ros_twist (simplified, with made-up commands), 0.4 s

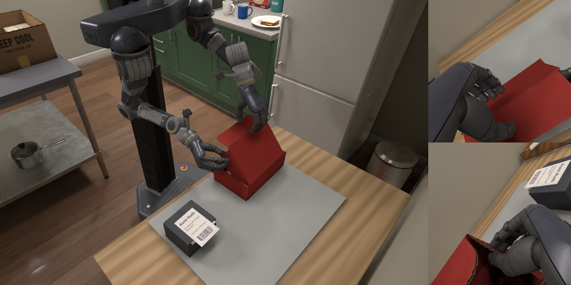R 464 -243 944, 93 31 -17, 30 -95 -8, 4, tips 15 35 125, 21 54 126, 4 55 127, -13 54 121, -28 49 109. L 483 -129 1025, -12 -8 -99, -95 30 10, 46, tips 15 -16 125, 21 -77 125, 4 -78 126, -12 -78 122, -27 -80 109. Base. Camera 793 -863 1618, -39 65 -65, 86 51 -1

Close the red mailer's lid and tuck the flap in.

right_twist: {linear: {x: 0.000, y: 0.000, z: 0.000}, angular: {x: 0.00, y: 0.00, z: 0.00}}
right_gripper: {position: 0.000}
right_thumb: {thumb_x: -0.004, thumb_y: -0.001, thumb_z: 0.000}
right_index: {index_x: 0.000, index_y: 0.000, index_z: 0.000}
right_middle: {middle_x: 0.000, middle_y: 0.000, middle_z: 0.000}
right_ring: {ring_x: 0.003, ring_y: 0.000, ring_z: 0.000}
right_little: {little_x: 0.000, little_y: 0.000, little_z: 0.000}
left_twist: {linear: {x: 0.002, y: -0.017, z: -0.061}, angular: {x: 0.12, y: -0.02, z: -0.07}}
left_gripper: {position: 0.046}
left_thumb: {thumb_x: 0.000, thumb_y: 0.000, thumb_z: 0.000}
left_index: {index_x: 0.000, index_y: 0.000, index_z: 0.000}
left_middle: {middle_x: 0.000, middle_y: 0.000, middle_z: 0.000}
left_ring: {ring_x: 0.000, ring_y: 0.000, ring_z: 0.000}
left_little: {little_x: 0.000, little_y: 0.000, little_z: 0.000}
cmd_vel: {linear: {x: 0.000, y: 0.000}, angular: {z: 0.000}}
